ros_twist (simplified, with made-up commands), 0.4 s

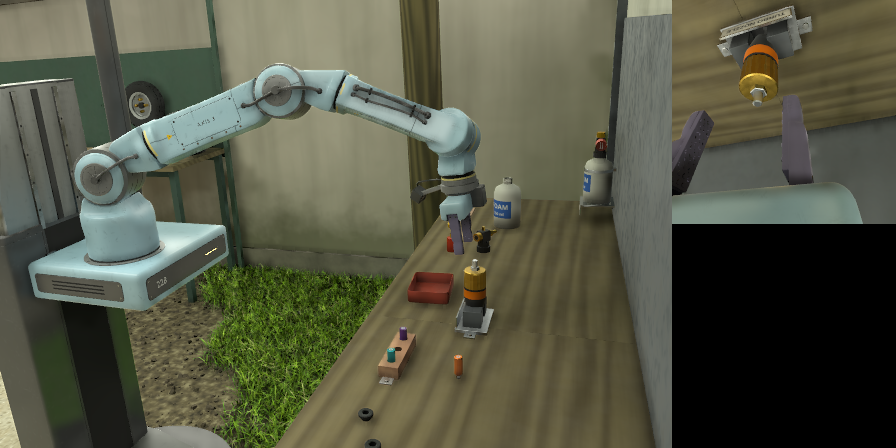R 769 128 162, 13 -1 -99, 6 100 0, 60. Base. Camera 943 -940 534, -36 88 -30, 93 36 -7

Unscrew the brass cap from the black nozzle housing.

twist: {linear: {x: 0.004, y: -0.001, z: -0.010}, angular: {x: -0.01, y: -0.13, z: 0.00}}
gripper: {position: 0.060}
cmd_vel: {linear: {x: 0.000, y: 0.000}, angular: {z: 0.000}}
